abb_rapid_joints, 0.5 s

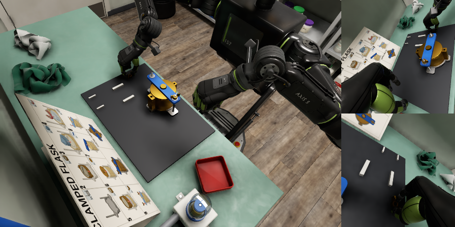R joints 102 57 -105 122 56 -79 87, 474 -237 927, -1 0 -100, 96 -29 -1, 1, tips 15 36 124, 16 61 125, 7 44 65, -10 41 57, -21 40 52. L joints 97 52 -66 111 94 -80 17, 450 152 1096, 1 0 -100, -72 69 0, 20, tips 15 -22 124, 15 -71 126, 6 -43 74, -10 -41 66, -22 -39 60. Torso joints 371. Base. Camera 815 365 1618, -41 -40 -82, -76 64 7
T_ROB_R: MoveAbsJ [102.1,56.9,-105.3,122.2,56.3,-78.5,87.4], vmax, fine, tool0;
T_ROB_R: g_MoveTo 1.1;
T_ROB_R: Set_thumb [15.2,36.3,124.2];
T_ROB_R: Set_index [15.5,60.8,125.4];
T_ROB_R: Set_middle [6.7,43.9,64.5];
T_ROB_R: Set_ring [-9.5,40.7,57.4];
T_ROB_R: Set_little [-21.3,40.1,52.2];
T_ROB_L: MoveAbsJ [96.6,52.5,-65.8,111.0,93.5,-80.2,17.4], vmax, fine, tool0;
T_ROB_L: g_MoveTo 19.9;
T_ROB_L: Set_thumb [15.5,-22.4,124.5];
T_ROB_L: Set_index [15.0,-71.5,125.7];
T_ROB_L: Set_middle [6.0,-43.3,74.1];
T_ROB_L: Set_ring [-10.3,-40.6,66.2];
T_ROB_L: Set_little [-21.6,-38.7,59.8];
Set_torso [370.8];
Set_base [0.0,0.0,0.0];

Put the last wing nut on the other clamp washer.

T_ROB_R: MoveAbsJ [110.0,53.0,-100.3,123.2,68.0,-78.0,76.0], vmax, fine, tool0;
T_ROB_R: g_MoveTo 0.0;
T_ROB_R: Set_thumb [16.3,43.0,122.3];
T_ROB_R: Set_index [16.5,53.8,123.4];
T_ROB_R: Set_middle [6.7,44.8,64.9];
T_ROB_R: Set_ring [-10.6,42.9,57.1];
T_ROB_R: Set_little [-21.5,41.5,51.7];
T_ROB_L: MoveAbsJ [96.7,52.4,-65.8,111.0,93.6,-80.3,17.4], vmax, fine, tool0;
T_ROB_L: g_MoveTo 19.6;
T_ROB_L: Set_thumb [16.0,-22.6,124.5];
T_ROB_L: Set_index [14.9,-70.9,125.6];
T_ROB_L: Set_middle [5.8,-43.6,74.1];
T_ROB_L: Set_ring [-10.4,-40.3,65.4];
T_ROB_L: Set_little [-21.2,-39.2,59.4];
Set_base [-0.1,0.1,0.0];
